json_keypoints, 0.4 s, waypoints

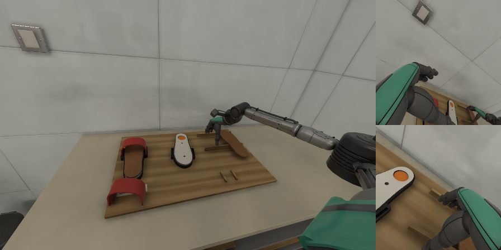R 584 -489 883, 2 10 -99, 98 -22 0, 96, tips 15 -8 124, 21 102 125, 4 102 126, -13 103 121, -28 99 105. L 566 156 1194, -3 -97 -23, -100 2 3, 96, tips 15 12 123, 21 -106 124, 4 -106 125, -13 -107 122, -28 -104 102. Head -31 21. Camera 159 -48 1276, 72 -49 -49, -51 -85 9
{"right": {"points": [581.3, -501.8, 1002.6, 527.1, -476.8, 883.5, 639.9, -502.0, 883.0], "thumb": [14.7, -8.5, 124.1], "index": [20.8, 102.1, 125.4], "middle": [4.3, 102.1, 125.8], "ring": [-12.8, 103.2, 121.2], "little": [-27.7, 98.7, 105.3]}, "left": {"points": [568.6, 272.3, 1221.7, 507.7, 156.6, 1195.8, 623.6, 154.6, 1191.8], "thumb": [15.1, 12.0, 123.1], "index": [21.1, -105.6, 124.2], "middle": [4.0, -106.2, 125.3], "ring": [-12.6, -106.9, 121.5], "little": [-28.1, -104.4, 102.2]}, "head": [-0.547, 0.368]}

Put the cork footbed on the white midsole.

{"right": {"points": [572.3, -538.3, 1003.8, 535.6, -491.2, 884.8, 625.3, -564.1, 884.4], "thumb": [14.8, -8.1, 124.4], "index": [20.9, 102.9, 125.2], "middle": [4.0, 102.5, 126.2], "ring": [-12.7, 102.4, 121.6], "little": [-28.4, 101.9, 103.2]}, "left": {"points": [568.8, 272.3, 1221.5, 507.8, 156.6, 1195.7, 623.7, 154.6, 1191.7]}}
